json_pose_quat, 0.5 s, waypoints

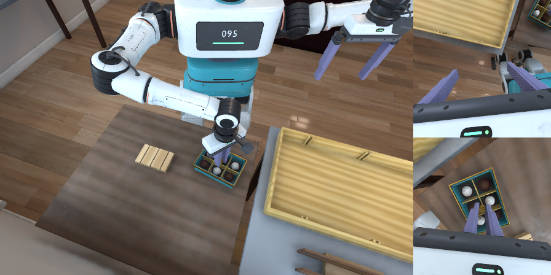R 429 -26 57, 0 0 -100, 49 -87 0, 16. L 278 329 309, 0 0 -100, 0 -100 0, 128. Base. Camera 774 -105 735, -55 4 -84, 4 100 2
{"right": {"position": [0.429, -0.026, 0.057], "rotation": [0.001, -0.967, -0.254, -0.002], "gripper": 0.016}, "left": {"position": [0.278, 0.329, 0.309], "rotation": [0.001, 1.000, 0.001, 0.001], "gripper": 0.128}, "base": [0.000, 0.000, 0.000]}

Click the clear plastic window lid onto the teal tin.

{"right": {"position": [0.429, -0.027, 0.063], "rotation": [0.000, -0.967, -0.254, 0.000], "gripper": 0.000}, "left": {"position": [0.280, 0.329, 0.309], "rotation": [0.001, 1.000, 0.001, 0.000]}}
